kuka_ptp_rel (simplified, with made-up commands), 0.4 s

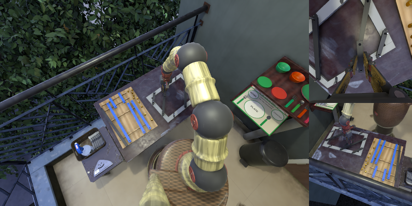R joints -16 41 35 74 1 30 2, 633 174 714, 0 1 -100, -22 97 1, 20. Torso joints 213. Base. Camera 41 201 1682, 42 4 -91, 10 -99 0

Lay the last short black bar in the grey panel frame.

PTP_REL {A1 8.97, A2 -0.64, A3 0.49, A4 0.80, A5 0.13, A6 -0.60, A7 -4.68}
GRIP(12.8)
